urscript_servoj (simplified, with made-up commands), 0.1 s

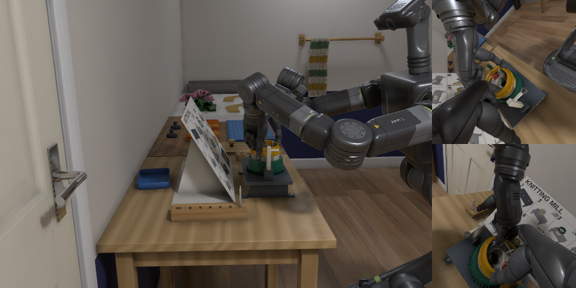R joints 80 15 -56 102 -131 93 -132, 523 31 149, -3 9 -100, 92 39 0, 79, tips 15 1 125, 24 94 126, 6 96 126, -10 41 57, -21 39 53. L joints 88 27 -58 76 94 -96 -49, 546 112 138, 3 17 -98, 13 98 17, 70, tips 15 12 123, 15 -103 125, 6 -43 74, -10 -40 66, -22 -39 59. Torso joints 189. Base. Camera 613 1304 498, 5 -96 -26, -100 -5 -2
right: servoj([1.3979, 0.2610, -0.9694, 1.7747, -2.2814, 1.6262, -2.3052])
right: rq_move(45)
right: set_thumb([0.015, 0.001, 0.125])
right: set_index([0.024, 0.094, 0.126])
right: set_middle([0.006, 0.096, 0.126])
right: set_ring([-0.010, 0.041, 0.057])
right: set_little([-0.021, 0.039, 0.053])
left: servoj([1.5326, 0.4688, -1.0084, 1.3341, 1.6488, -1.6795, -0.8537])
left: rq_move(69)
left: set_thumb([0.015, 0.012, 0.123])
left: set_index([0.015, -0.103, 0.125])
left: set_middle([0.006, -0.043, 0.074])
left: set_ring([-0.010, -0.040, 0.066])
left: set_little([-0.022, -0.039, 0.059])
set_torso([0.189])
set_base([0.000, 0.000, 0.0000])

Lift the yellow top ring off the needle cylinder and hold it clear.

right: servoj([1.4059, 0.2594, -0.9653, 1.7705, -2.2743, 1.6325, -2.3066])
right: rq_move(84)
right: set_thumb([0.017, 0.043, 0.119])
right: set_index([0.022, 0.072, 0.126])
right: set_middle([0.006, 0.072, 0.122])
right: set_ring([-0.010, 0.042, 0.056])
right: set_little([-0.021, 0.040, 0.052])
left: servoj([1.5325, 0.4662, -1.0276, 1.3328, 1.6250, -1.6851, -0.8494])
left: rq_move(109)
left: set_thumb([0.015, 0.013, 0.123])
left: set_index([0.014, -0.092, 0.127])
left: set_little([-0.021, -0.039, 0.059])
set_base([0.000, 0.000, -0.0001])
